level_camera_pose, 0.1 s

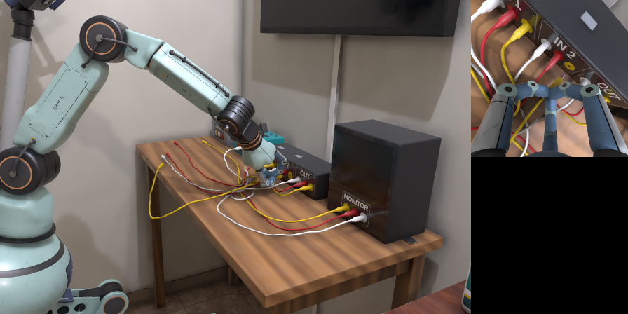R 110 401 1028, 43 80 41, 65 4 -76, 0, tips 0 -8 133, 5 3 130, -7 7 134. Base. Camera 436, 0 31 95, 100 -1 0
R527600507543580541565504424000t500500500i500500500m500500500 B500500500

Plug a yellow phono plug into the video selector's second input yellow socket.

R528600507543580541565504424003t500515488i486491487m519487481
